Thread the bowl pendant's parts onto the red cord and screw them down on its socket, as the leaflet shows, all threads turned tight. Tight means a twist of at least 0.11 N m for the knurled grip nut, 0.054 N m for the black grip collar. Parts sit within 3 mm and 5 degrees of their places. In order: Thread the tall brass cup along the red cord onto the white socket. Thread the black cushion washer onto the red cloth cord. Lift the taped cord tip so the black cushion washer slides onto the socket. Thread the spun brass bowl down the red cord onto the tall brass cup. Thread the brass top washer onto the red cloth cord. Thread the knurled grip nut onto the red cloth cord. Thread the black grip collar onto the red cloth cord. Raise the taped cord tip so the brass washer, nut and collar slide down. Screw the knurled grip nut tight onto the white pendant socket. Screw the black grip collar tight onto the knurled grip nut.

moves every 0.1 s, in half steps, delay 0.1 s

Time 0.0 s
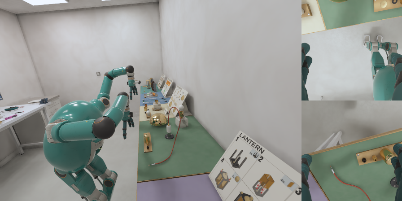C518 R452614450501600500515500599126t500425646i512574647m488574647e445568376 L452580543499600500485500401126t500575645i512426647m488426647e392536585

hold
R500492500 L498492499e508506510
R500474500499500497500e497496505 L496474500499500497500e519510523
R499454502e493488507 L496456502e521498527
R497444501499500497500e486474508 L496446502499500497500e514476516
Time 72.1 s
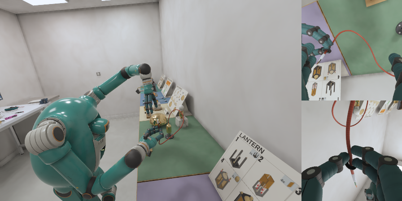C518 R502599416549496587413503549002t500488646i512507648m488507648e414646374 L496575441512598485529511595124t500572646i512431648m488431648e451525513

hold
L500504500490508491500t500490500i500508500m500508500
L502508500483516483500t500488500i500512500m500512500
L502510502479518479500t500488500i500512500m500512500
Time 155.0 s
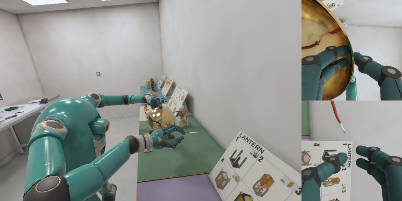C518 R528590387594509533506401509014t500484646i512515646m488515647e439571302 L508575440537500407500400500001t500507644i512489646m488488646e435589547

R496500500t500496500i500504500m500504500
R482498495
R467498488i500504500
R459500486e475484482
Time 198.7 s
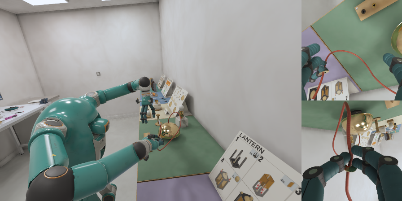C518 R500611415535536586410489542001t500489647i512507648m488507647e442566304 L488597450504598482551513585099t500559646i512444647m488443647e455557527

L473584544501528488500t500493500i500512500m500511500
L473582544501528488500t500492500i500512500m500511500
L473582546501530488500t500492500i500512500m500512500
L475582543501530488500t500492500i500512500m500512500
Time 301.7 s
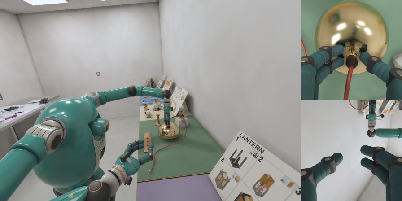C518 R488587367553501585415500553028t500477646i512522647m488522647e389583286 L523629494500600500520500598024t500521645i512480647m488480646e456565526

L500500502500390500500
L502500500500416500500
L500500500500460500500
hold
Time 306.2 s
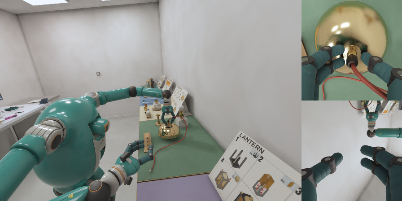C518 R488587367553501585415500553028t500477646i512522647m488522647e389583286 L523629494500600500600500503026t500524645i512480647m488481646e456566526

L500500500498392500500
L500498500500392500500
L500502500500392500500
L500500500500392500500
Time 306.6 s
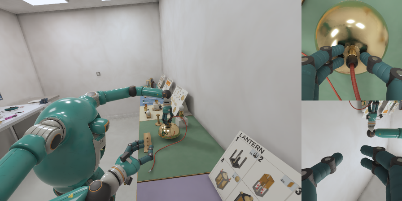C518 R488587367553501585415500553028t500477646i512522647m488522647e389583286 L523629494500600500566500575024t500522645i512480647m488480647e456565526

L500500500498390500500
L500500500498390500500
L500500502500392500500
L500500500500392500500
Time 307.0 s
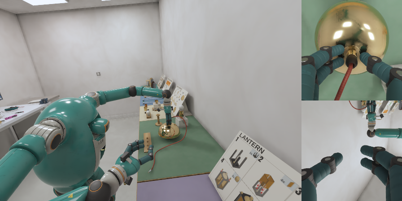C518 R488587367553501585415500553028t500477646i512522647m488522647e389583286 L523629494500600499488501599024t500522645i512480647m488480647e456565526

L500500500500416500500
L500500500500458500500
hold
hold
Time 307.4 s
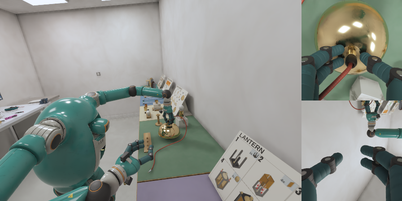C518 R488587367553501585415500553028t500477646i512522647m488522647e389583286 L523629494500600500443500582024t500522645i512480647m488480647e456565526

hold
Lt500496500i500505500m500505500
Lm500506500
Lt500496500i500505500
Lt500496501i500506500m500506500
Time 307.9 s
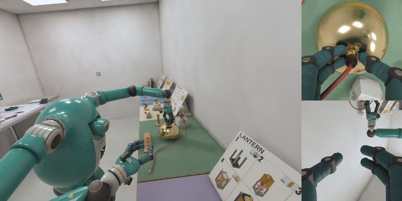C518 R488587367553501585415500553028t500477646i512522647m488522647e389583286 L523629494500600500444500583017t500518645i512484647m488484647e456565526

Lt500496500i500505500m500506500
Lt500495500i500506500m500506500
Lt500499500i500506500m500506500
Li500506500m500501500
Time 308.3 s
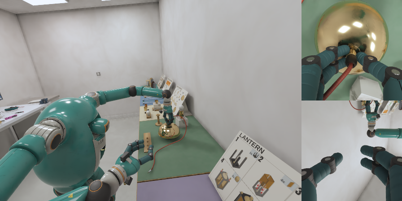C518 R488587367553501585415500553028t500477646i512522647m488522647e389583286 L523629494500600500444500583009t500515646i512489647m488489647e456565526

L500500500t500492497i500506497m500507497
Lt500485494i500510495m500511495
Lt500480491i500514493m500515493
L500500500500498500500
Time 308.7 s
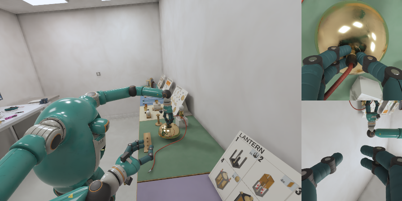C518 R488587367553501585415500553028t500477646i512522647m488522647e389583286 L523629494500600500444500583006t500514646i512491647m488491647e456565526

L500500500500496500500i500513494
L500498500500496500500
L500498500500502500500
L500498500500532500500
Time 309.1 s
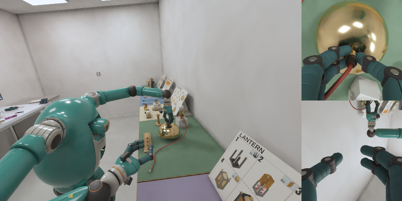C518 R488587367553501585415500553028t500477646i512522647m488522647e389583286 L523629494500600500442500581005t500513645i512492646m488491647e456565526

L500500500500564500500
L500500500500580500500
L500498498500582500500
L500498498500582500500
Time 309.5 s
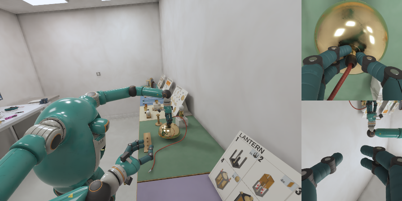C518 R488587367553501585415500553028t500477646i512522647m488522647e389583286 L523629494500600500486500599005t500513645i512492646m488491647e456565526

L500500500500582500500
L500498500500584500500
L498498498502584500500
L498500498502582500500
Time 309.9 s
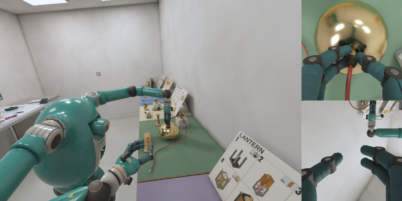C518 R488587367553501585415500553028t500477646i512522647m488522647e389583286 L524629494500600499547501588005t500513645i512492646m488491647e456566526

L498498500500578500500
L498498500500548500500
hold
L498498500500502500500
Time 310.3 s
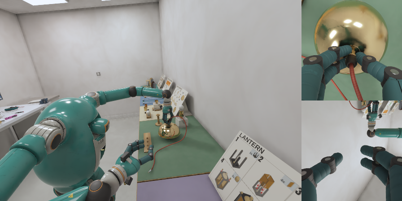C518 R488587367553501585415500553028t500477646i512522647m488522647e389583286 L524629494500600500580500560005t500514645i512492646m488491647e456566526

hold
hold
L498498500502524502500t500480490i500514493m500516492
L498498500502548502500t500478489i500516493m500517492
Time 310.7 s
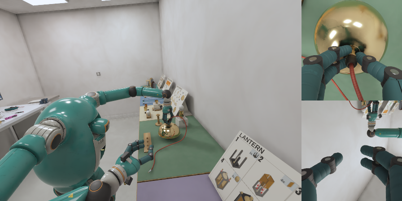C518 R488587367553501585415500553028t500477646i512522647m488522647e389583286 L524629494500600500582500557005t500514645i512492646m488491647e456566526

L498498500500556500500t500477488i500516492m500518491
L498498500500558500500m500517492
L498498500500558500500
L498498500500552500500
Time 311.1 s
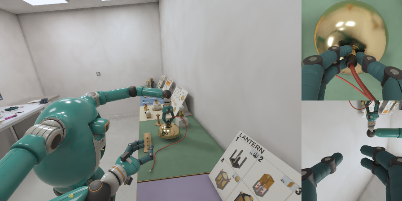C518 R488587367553501585415500553028t500477646i512522647m488522647e389583286 L524629494500600500598500518004t500513645i512492646m488492646e456566526

L498498502500534500500
hold
hold
hold
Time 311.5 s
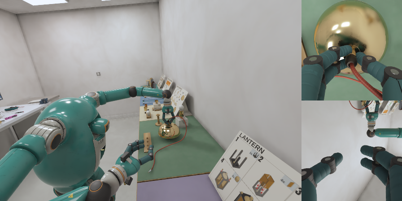C518 R488587367553501585415500553028t500477646i512522647m488522647e389583286 L524629494500600500600500498004t500513645i512492646m488493646e456566526

L498498502500524500500
L498498502502552500500
L498498502502562500500
L498498502500556500500
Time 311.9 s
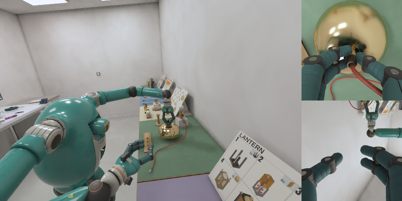C518 R488587367553501585415500553028t500477646i512522647m488522647e389583286 L524629494500600500596500473004t500513645i512492646m488493646e456566526

L498498502500534500500
L498498502500512500500
hold
hold
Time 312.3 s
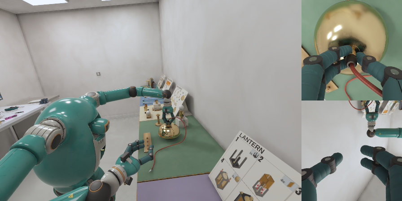C518 R488587367553501585415500553028t500477646i512522647m488522647e389583286 L524629494500600500588500453004t500513645i512492646m488493646e456566526

L498498502500502500500t500480490i500513493m500514493
Lt500491495i500503497m500504497
Lt500503499i500492500m500492500
L498498502502490500500t500507500i500488500m500488500
L498498502502454500500t500508501i500487501m500487501
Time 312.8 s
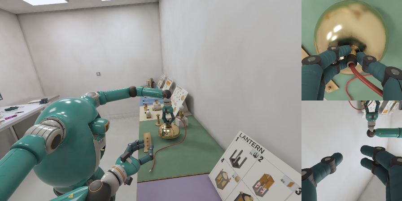C518 R488587367553501585415500553028t500477646i512522647m488522647e389583286 L524629494500600500587500451007t500515645i512491646m488491646e456567526

L500498500500418500500t500507501i500491501
L502500500500404500500t500505500i500497500m500496500
L500500500500400500500t500501500m500499500
L500500500500400498500t500499500i500501500m500501500
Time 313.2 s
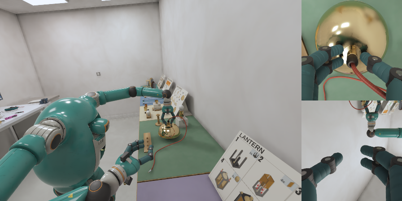C518 R488587367553501585415500553028t500477646i512522647m488522647e389583286 L523629494499600500600501501027t500523646i512479647m488479647e456566526

L500500502500400498500t500498500
L500500500498402500500
L500500500498400500500e502492502
L500500500500400500500
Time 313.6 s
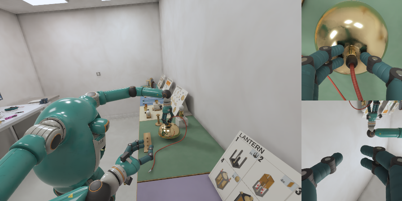C518 R488587367553501585415500553028t500477646i512522647m488522647e389583286 L523629494500600500573500569025t500522646i512480646m488480647e456566526

L500500500500400500500
R500498500500500498500 L500498500498400500500
L500500500498400500500t500495500i500504500m500504500
L500500500500398500500i500505500m500505500
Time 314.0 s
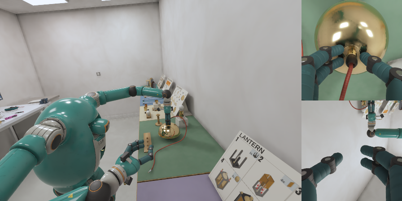C518 R488587367553500585415500553028t500477646i512522647m488522647e389583286 L523629494500600500506500600025t500522646i512480646m488480647e456565526

L500500500500406500500t500495500m500505500
L500500500500440500500t500495500i500505500m500505500
L500500500500474500500t500495500i500505500m500505500
L500500500500490500500t500495500i500505500m500505500
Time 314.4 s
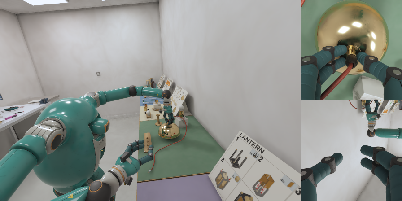C518 R488587367553500585415500553028t500477646i512522647m488522647e389583286 L523629494500600500445500584014t500516646i512485646m488485647e456565526

L500500500500500500500t500500499i500505500m500505500
L500500500500532500500t500501499i500505500m500506500
L500500500500566500500t500494498i500503499m500503499
L500500500500580500500t500487496i500506497m500507497
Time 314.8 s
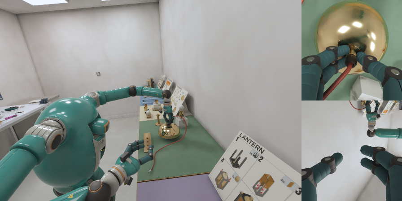C518 R488587367553500585415500553028t500477646i512522647m488522647e389583286 L523629494500600500450500586009t500516646i512489647m488489647e456565526

L500500500500582500500t500481493i500510495m500510495
L500500498500584500500t500486494i500508496m500508496
L500500498500584500500t500485494i500510496m500509496
L498500498500584500500t500484492i500511495m500510495
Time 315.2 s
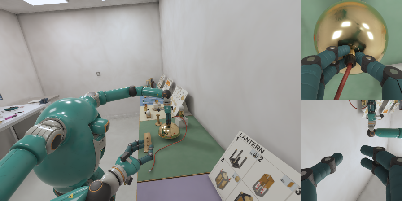C518 R488587367553500585415500553028t500477646i512522647m488522647e389583286 L524629494500600500509500600005t500513646i512490646m488491646e456566526

L498498498502584500500t500482492i500512495m500511495
L498498498502584500500
L498498498500578502500
L496500498500548502500
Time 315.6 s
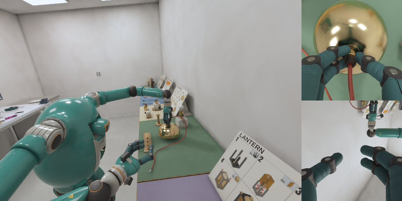C518 R488587367553500585415500553028t500477646i512522647m488522647e389583286 L524629494500600500566500575004t500512645i512490646m488491646e456566526

L496500498500516500500
hold
hold
L496498498500518502500t500479489i500514494m500514493
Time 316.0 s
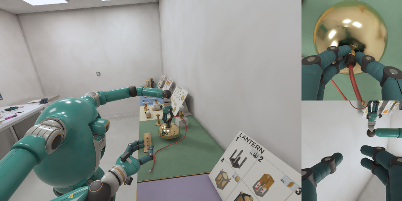C518 R488587367553500585415500553028t500477646i512522647m488522647e389583286 L524629494500600500580500559004t500512646i512490646m488491646e456566526

L496498498500534502500t500478488i500514493m500515493
L496500498500540500500
L496498500500542500500i500514493
L496498500500542500500
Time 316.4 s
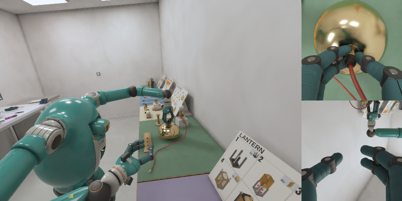C518 R488587367553500585415500553028t500477646i512522647m488522647e389583286 L524629494500600500591500542004t500512645i512491646m488492646e456566526

L496498500502538500500
L496498500502524502500
hold
hold
